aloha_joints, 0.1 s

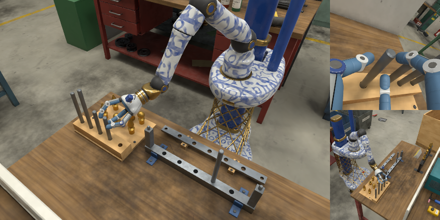R joints 26 46 1 106 0 -45 89, 684 -294 135, 86 -41 -30, -42 -91 0, 39, tips 0 -28 147, 24 14 147, -24 14 146. Torso joints 485. Base. Camera 1081 213 777, -61 -38 -69, -53 85 0
[0.453, 0.804, 0.017, 1.853, 0.004, -0.782, 1.552, 0.28, 0.000, -0.028, 0.147, 0.024, 0.014, 0.147, -0.024, 0.014, 0.146, 0.485, 0.000, 0.000, 0.000]

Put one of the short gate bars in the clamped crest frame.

[0.453, 0.804, 0.017, 1.854, 0.004, -0.782, 1.552, 0.21, 0.000, -0.022, 0.147, 0.020, 0.012, 0.147, -0.020, 0.012, 0.146, 0.485, 0.000, 0.000, 0.000]
